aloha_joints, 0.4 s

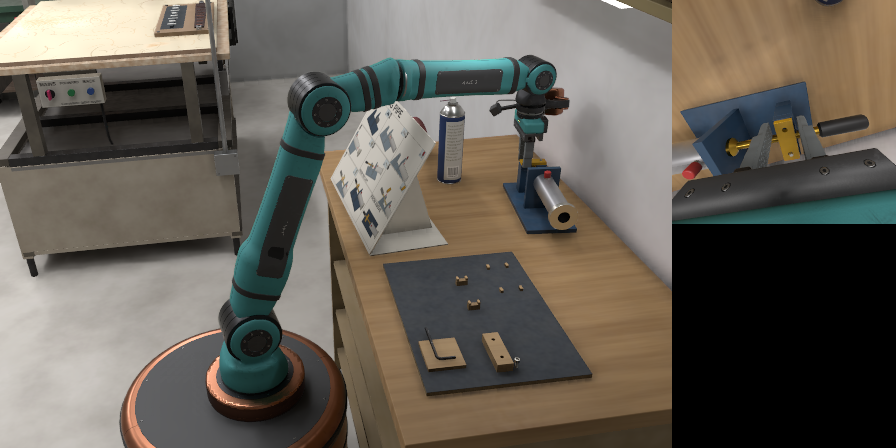R joints -10 16 80 0 84 18, 809 137 104, 0 0 -100, 14 99 0, 36. Base. Camera 94 -1432 863, 12 86 -49, 99 -15 -3
[-0.181, 0.276, 1.391, 0.001, 1.468, 0.319, 0.33, 0.000, 0.000, 0.000]

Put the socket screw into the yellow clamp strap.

[-0.175, 0.270, 1.342, 0.001, 1.523, 0.314, 0.33, 0.000, 0.000, 0.000]
